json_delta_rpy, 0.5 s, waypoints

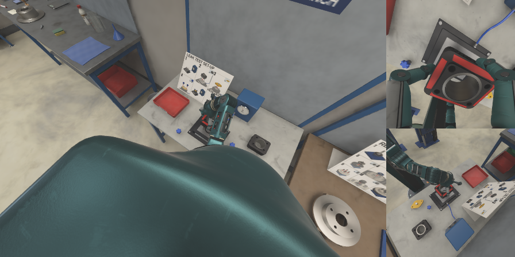R 483 162 188, 0 1 -100, -8 -100 -1, 97, tips 0 -42 151, 56 32 153, -55 32 153. Base. Camera 86 35 903, 36 23 -90, 53 -85 0

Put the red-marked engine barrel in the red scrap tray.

{"arm": {"position": {"x": 0.5, "y": -1.5, "z": 30.7}, "rotation": {"roll": -0.7, "pitch": -0.2, "yaw": 0.0}, "grip": 0.55, "thumb": {"thumb_x": 0.0, "thumb_y": 22.7, "thumb_z": -6.8}, "index": {"index_x": -50.0, "index_y": -29.0, "index_z": -13.0}, "middle": {"middle_x": 49.5, "middle_y": -26.7, "middle_z": -12.3}}, "base": {"forward": 0.1, "left": 0.0, "turn_left": 0.0}}
